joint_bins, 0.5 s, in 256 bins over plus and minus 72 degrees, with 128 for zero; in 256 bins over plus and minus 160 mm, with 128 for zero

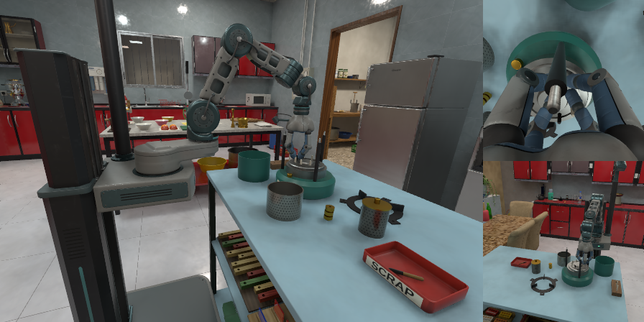R joints -17 25 18 106 0 56 -18, 589 0 136, 0 0 -100, 98 19 0, 16, tips 0 -18 157, 17 0 157, 0 17 157, -17 0 158. Torso joints 579. Base. Camera 72 -758 374, 33 90 -29, 94 -34 2

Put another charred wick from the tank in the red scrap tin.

128 128 128 128 128 128 127 10 128 131 128 125 128 128 128 124 128 132 128 128 128 128 128 128
